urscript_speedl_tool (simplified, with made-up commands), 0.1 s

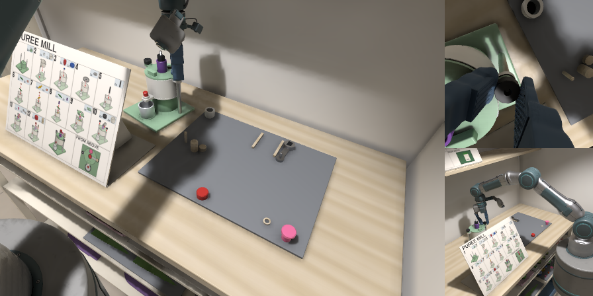R -111 387 735, 5 99 -16, 25 -17 -95, 23. Base. Camera 546, 4 68 73, 100 -6 0

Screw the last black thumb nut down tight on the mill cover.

speedl(in_tool([-0.002, -0.002, 0.000, 0.00, -0.15, 0.71]), a=5)
rq_move(217)
set_base([0.000, 0.000, 0.00])
